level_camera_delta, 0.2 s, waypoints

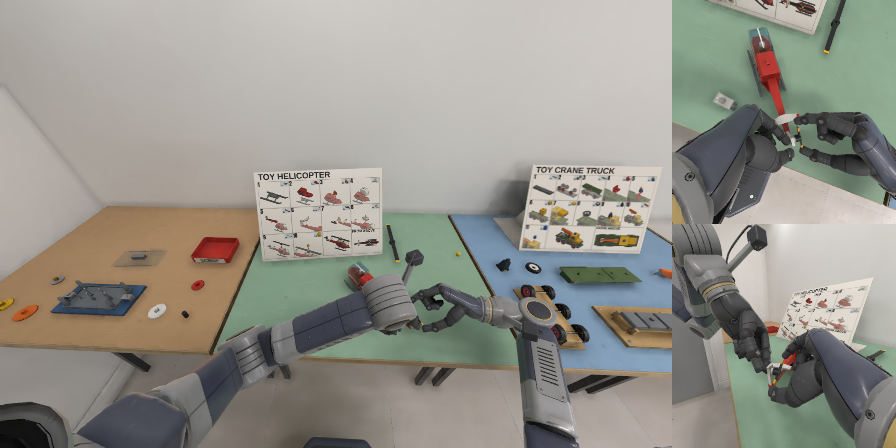R 205 526 279, -81 56 -18, -51 -52 69, 32, tips 15 14 124, 15 79 125, 6 43 74, -10 41 64, -22 39 59. L 178 520 254, 70 71 -10, 49 -58 -66, 0, tips 15 -36 124, 16 -57 125, 6 -44 75, -10 -40 66, -22 -39 59. Base. Camera 601, 0 64 77, 100 0 0

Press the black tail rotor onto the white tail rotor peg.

R506501505500500500499t500500500i500499500m500500500r500499501l500500500 L500500500t500500500i500500500m500500500r500500500l501500500 B500500500
